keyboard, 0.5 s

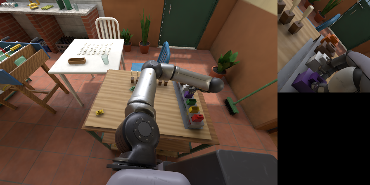R 334 522 415, -3 100 3, 10 -3 99, 9, tips 12 28 104, 20 49 106, 5 50 105, -8 36 48. Base. Head -85 52. Camera 1419, 0 79 61, 100 0 0

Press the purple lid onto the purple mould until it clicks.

> a16 r25 w5 q1 z13 thumb -2 -24 6 index 2 18 4 middle 0 13 3 ring 0 0 1
